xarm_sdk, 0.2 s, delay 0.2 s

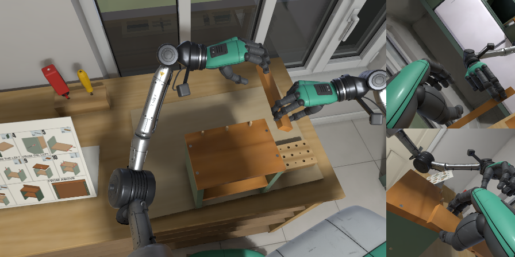R 471 -98 274, -2 51 -86, -4 86 51, 33, tips 16 23 124, 23 71 125, 6 71 125, -10 42 56, -22 42 51. L 538 -6 375, 0 -72 -70, -1 70 -72, 44, tips 15 -17 124, 21 -76 125, 4 -77 125, -13 -77 121, -27 -79 109. Base. Camera 98 175 880, 50 -3 -87, -6 -100 1
right.set_servo_cartesian([471.2, -97.7, 274.3, 149.3, 0.4, -177.4])
right.set_gripper_position(294)
right.move_thumb(15.7, 23.0, 124.5)
right.move_index(22.8, 71.4, 125.3)
right.move_middle(5.5, 71.2, 125.3)
right.move_ring(-10.2, 41.8, 56.0)
right.move_little(-21.8, 41.6, 51.0)
left.set_servo_cartesian([537.8, -6.4, 375.1, -134.3, -0.1, -179.6])
left.set_gripper_position(394)
left.move_thumb(15.5, -16.9, 124.2)
left.move_index(20.6, -76.2, 125.5)
left.move_middle(4.1, -76.6, 125.3)
left.move_ring(-12.9, -77.0, 121.4)
left.move_little(-27.0, -79.3, 109.3)
base.move(0.0, 0.0, 0.0)

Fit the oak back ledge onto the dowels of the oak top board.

right.set_servo_cartesian([444.5, -48.9, 332.3, 135.9, -0.5, -180.2])
right.set_gripper_position(165)
right.move_thumb(20.0, 67.4, 103.8)
right.move_index(20.8, 45.6, 116.4)
right.move_middle(5.2, 47.9, 115.1)
right.move_ring(-10.4, 42.0, 55.9)
right.move_little(-21.4, 41.6, 50.8)
left.set_servo_cartesian([537.7, -6.3, 375.2, -134.3, -0.1, -179.6])
left.set_gripper_position(392)
left.move_thumb(15.4, -17.1, 124.2)
left.move_index(20.6, -76.0, 125.5)
left.move_middle(4.0, -76.5, 125.3)
left.move_ring(-12.9, -76.8, 121.4)
left.move_little(-27.0, -79.2, 109.3)
